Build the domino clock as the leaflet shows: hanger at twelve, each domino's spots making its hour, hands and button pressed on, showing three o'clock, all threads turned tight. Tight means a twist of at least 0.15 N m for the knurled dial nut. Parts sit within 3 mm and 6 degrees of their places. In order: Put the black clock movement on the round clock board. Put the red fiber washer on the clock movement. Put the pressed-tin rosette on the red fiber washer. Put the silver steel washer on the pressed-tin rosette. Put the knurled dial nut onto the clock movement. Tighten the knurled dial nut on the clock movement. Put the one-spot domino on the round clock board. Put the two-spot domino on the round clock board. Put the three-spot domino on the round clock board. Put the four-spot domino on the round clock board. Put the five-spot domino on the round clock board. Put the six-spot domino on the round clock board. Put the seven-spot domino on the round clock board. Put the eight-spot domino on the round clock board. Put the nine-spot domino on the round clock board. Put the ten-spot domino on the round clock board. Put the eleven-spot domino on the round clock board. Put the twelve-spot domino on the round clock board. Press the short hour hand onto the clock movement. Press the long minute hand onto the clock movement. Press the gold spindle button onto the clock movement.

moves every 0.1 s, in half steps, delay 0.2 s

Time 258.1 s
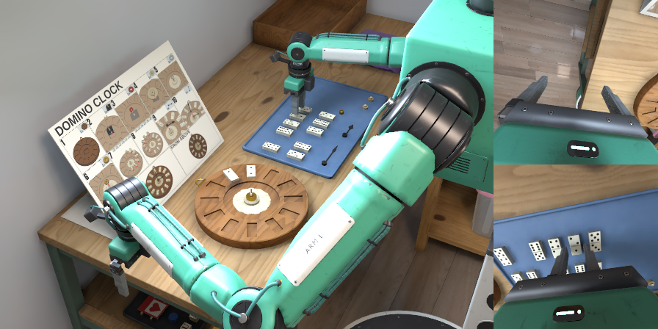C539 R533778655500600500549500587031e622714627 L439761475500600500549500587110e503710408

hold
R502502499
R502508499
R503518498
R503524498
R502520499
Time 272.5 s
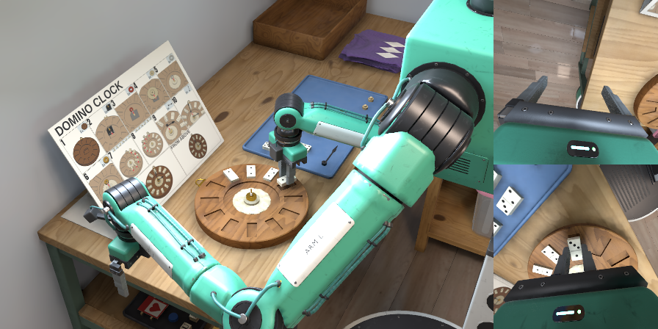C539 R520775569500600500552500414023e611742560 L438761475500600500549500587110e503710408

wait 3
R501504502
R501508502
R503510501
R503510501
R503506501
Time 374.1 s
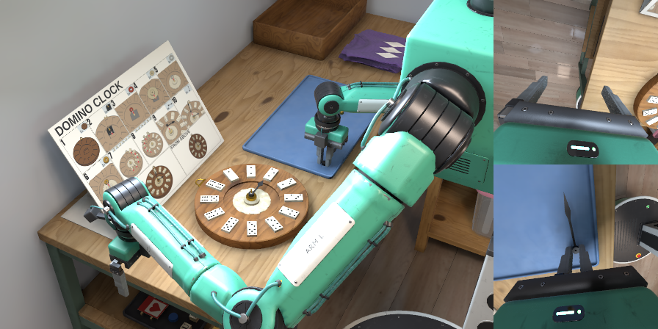C539 R549786598500600500587500450014e642732601 L439761475500600500549500587110e503710408

R503488501
R502472499500498500500
R498444497500496500500
R491424494500492500500
R477418482500478500500
R459426464500462500500e435492524
R437452445500442500500e411492520
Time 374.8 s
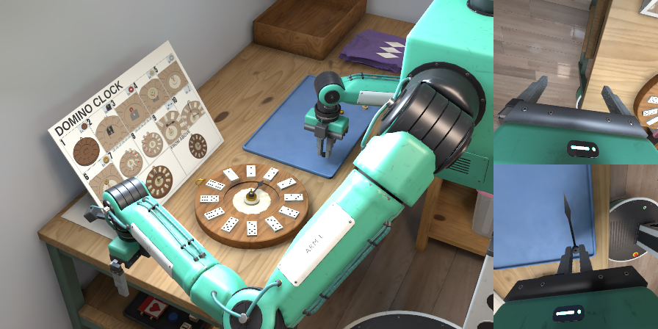C539 R548775597500600500588500453014e640731603 L439761475500600500549500587110e503710408

R419478431500428500500e396494511
R408494421500418500500e385492501
R405498416498414501500e381486494
R405498416498414501500
R403498417498414501500
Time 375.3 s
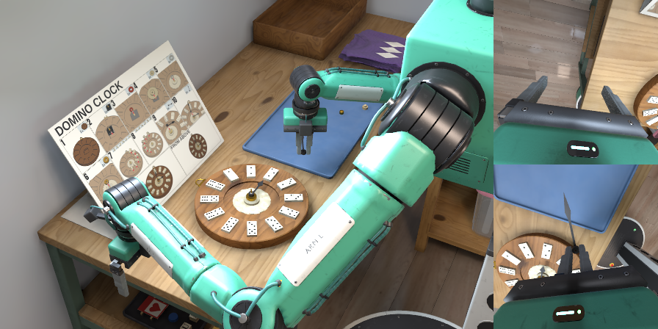C539 R530765583500600501600500506014e617730607 L438761475500600500549500587110e503710408

R408498421498418501500
R416500425499422503500
R432504441499436503500
R453508459498456501500
R473510477498474501500
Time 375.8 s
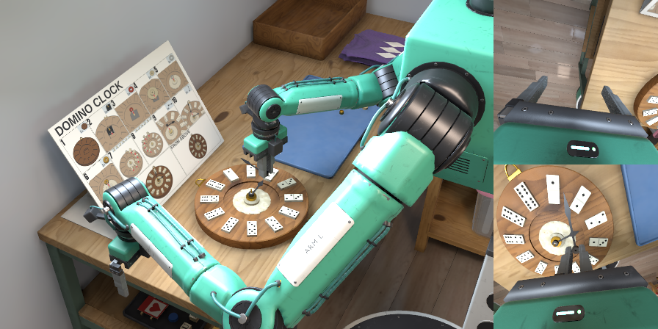C539 R504765561501600500568499574014e587723601 L438761475500600500549500587110e503710408

R489510490498488501500
R498506497
hold
R503500501
hold
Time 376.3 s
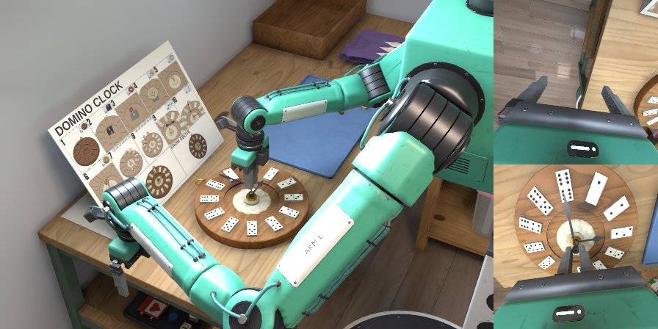C539 R497767555500600500549500587014e579721598 L439761475500600500549500587110e503710408

hold
hold
hold
hold
R504498502
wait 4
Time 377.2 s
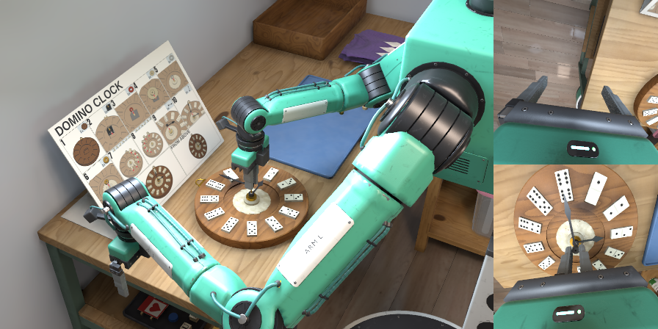C539 R497768555500600500549500587014e580721598 L438761475500600500549500587110e503710408

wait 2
R503500501
R502504499
R502506499
R503504501
R503504501
R503504501
R503502501
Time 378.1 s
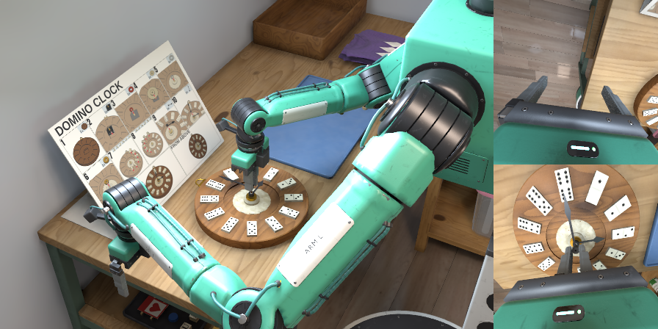C539 R497769555500600500549500587014e580721598 L438761475500600500549500587110e503710408

R503502501
R503504501
R503506501
R503506501
hold
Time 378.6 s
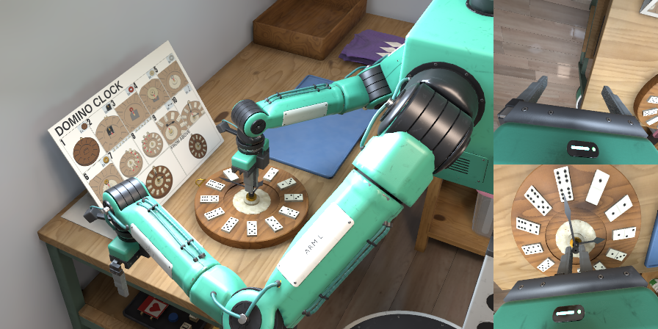C539 R497770555500600500549500587014e580722597 L438761475500600500549500587110e503710408

hold
hold
R503502501
R503508501
R503512501
R503512501
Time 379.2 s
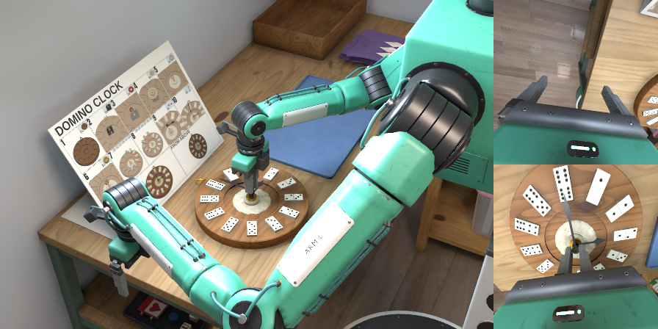C539 R497771555500600500549500587014e580722597 L438761475500600500549500587110e503710408

R503510501
R503512501
R503516501
R503518501
R503518501
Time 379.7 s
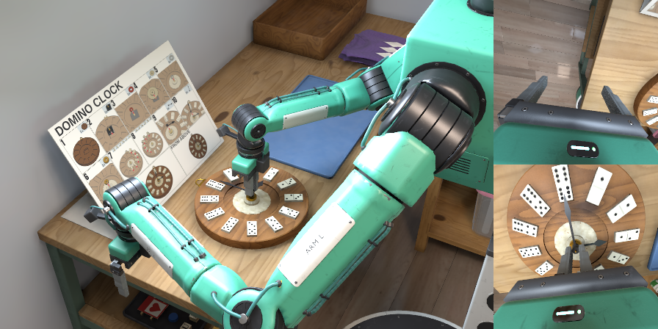C539 R497773555500600500549500587014e581722597 L439761475500600500549500587110e503710408

hold
R503512501500500500500
R503506501e498498504
R503502501
R503500501
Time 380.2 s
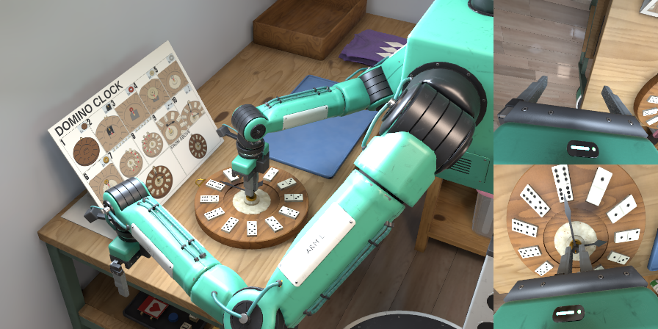C539 R497773555500600500549500587014e580722596 L439761475500600500549500587110e503710408

hold
hold
R503500501500500500510
R503500501500500500508
hold
hold
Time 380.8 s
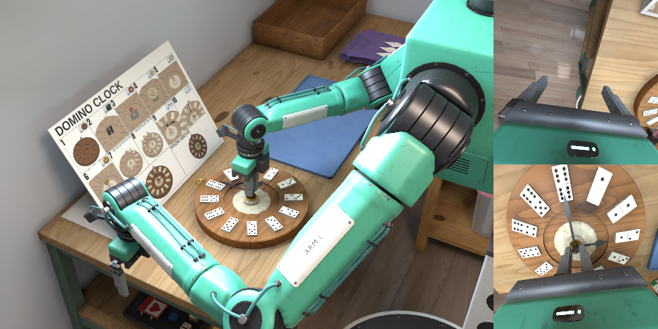C539 R497773555500600500549500587024e580722597 L438761475500600500549500587110e503710408

R503496501
R503486501
R503474501
R503462501
R503458501
